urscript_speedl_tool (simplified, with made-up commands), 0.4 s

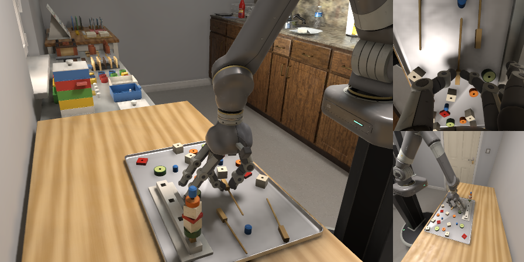R 82 475 675, 1 100 -1, -97 0 -26, 6, tips 0 -17 175, 30 110 168, 0 13 177, -30 110 168. Base. Camera 519, 0 44 90, 100 -1 0

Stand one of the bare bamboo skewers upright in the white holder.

speedl(in_tool([0.046, 0.082, -0.112, 0.13, 0.78, -0.08]), a=5)
rq_move(255)
set_thumb([0.000, 0.000, 0.000])
set_index([0.000, -0.025, 0.014])
set_middle([0.000, 0.000, 0.000])
set_ring([0.000, -0.025, 0.014])
set_base([0.000, 0.000, 0.000])
